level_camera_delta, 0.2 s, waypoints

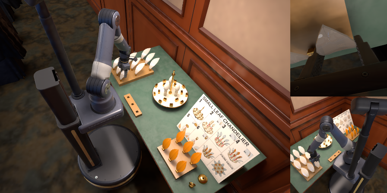R -160 1029 1064, -12 99 -7, 47 -1 -88, 55. Base. Camera 1096, 1 78 63, 100 -1 0

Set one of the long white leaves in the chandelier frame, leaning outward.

R500498500500500500474 B500500500
